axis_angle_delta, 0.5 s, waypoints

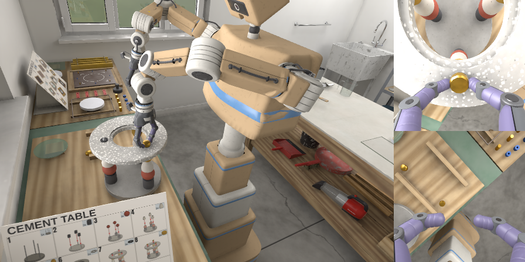R 367 -417 1104, 15 -15 -98, -70 -71 0, 37, tips 0 -27 130, 0 27 130. L 416 9 1063, 0 0 -100, -85 -53 0, 23, tips 0 20 145, 0 -20 146. Base. Camera 572 700 1634, -38 -72 -59, -91 41 8

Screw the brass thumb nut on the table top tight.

right gripper: 3.7; thumb: 0.0 -0.1 0.0; index: 0.0 0.0 0.0
left position: 0.1 0.0 0.1; rotation: -0.04 0.01 -1.00 2.5; gripper: 0.8; thumb: 0.0 -2.3 -1.0; index: 0.0 3.3 -1.6
base: 0.0 0.0 0.0
